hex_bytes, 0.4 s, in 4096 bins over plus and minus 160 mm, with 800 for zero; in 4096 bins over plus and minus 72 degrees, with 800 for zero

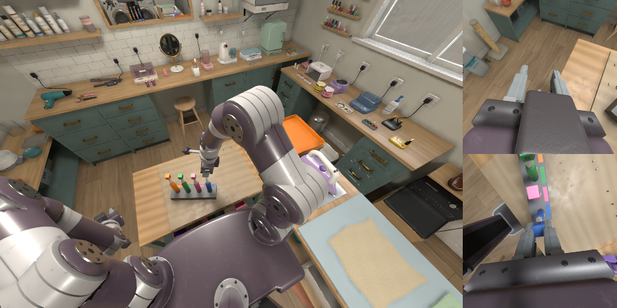R -116 621 345, -21 98 0, -2 0 100, 19. L -509 650 158, -68 57 47, 67 22 71, 44. Base. Camera 867, 0 81 59, 100 0 0

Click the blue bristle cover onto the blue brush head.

7DA7EE85480180D7FFE1A800800800800800800888800800800
